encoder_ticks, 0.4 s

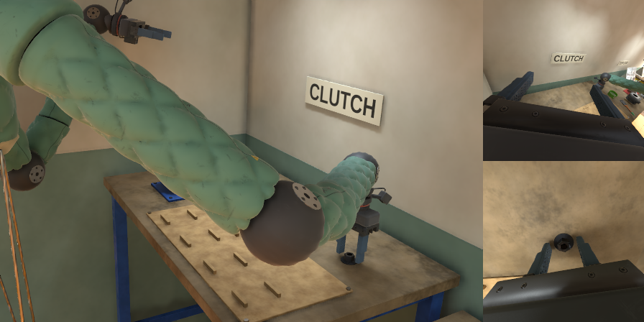R joints 42 40 -54 79 55 -84 -150, 830 -349 842, 0 0 -100, -1 -100 0, 49. L joints 19 11 24 125 67 -85 151, 720 348 1299, 74 -65 -18, -66 -75 2, 110. Torso joints 885. Camera -54 -1024 1416, 59 74 -31, 79 -61 4
2525,2501,1435,2952,2675,1088,342,49,2264,2174,2321,3466,2807,1081,3763,110,885

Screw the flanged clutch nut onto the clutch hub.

2524,2499,1434,2949,2673,1092,340,49,2264,2174,2321,3466,2807,1081,3763,110,885
